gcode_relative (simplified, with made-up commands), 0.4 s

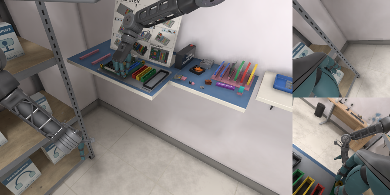R 324 -58 914, 0 0 -100, -91 41 0, 11, tips 15 34 125, 24 59 126, 6 59 125, -10 40 66. L 75 111 632, -1 0 -100, -88 -48 1, 96, tips 15 12 123, 21 -106 124, 4 -106 125, -13 -107 122. Camera -371 -267 1364, 76 11 -64, 15 -99 0

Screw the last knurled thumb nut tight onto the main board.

T1 G91 G1 X1.3 Y0.0 Z0.4 A-0.1 B-0.1 C-19.3 S0.0
T1 M100 (thumb) 1.5 14.0 -5.8
T1 M100 (index) -1.9 -8.3 -2.6
T1 M100 (middle) -1.0 -7.4 -3.1
T1 M100 (ring) 0.0 0.0 -1.3
T2 G91 G1 X0.1 Y0.2 Z0.0
